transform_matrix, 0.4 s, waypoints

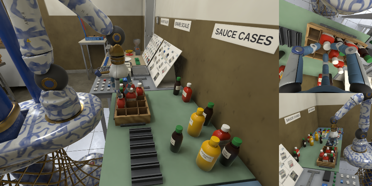R 320 -44 141, 0 0 -100, 50 87 0, 31, tips 0 -24 146, 20 12 146, -20 12 146. Base. Camera 180 -561 465, 36 77 -53, 91 -42 0
matrix: -0.869 0.496 0.002 0.320 0.496 0.869 -0.005 -0.044 -0.004 -0.003 -1.000 0.141; gripper: 0.031; thumb: 0.000 -0.024 0.146; index: 0.020 0.012 0.146; middle: -0.020 0.012 0.146
base: 0.000 0.000 0.000

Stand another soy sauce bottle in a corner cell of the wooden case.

matrix: -0.846 0.534 0.003 0.377 0.534 0.846 -0.004 -0.180 -0.005 -0.002 -1.000 0.171; gripper: 0.038; thumb: 0.000 -0.027 0.147; index: 0.024 0.014 0.146; middle: -0.023 0.013 0.146
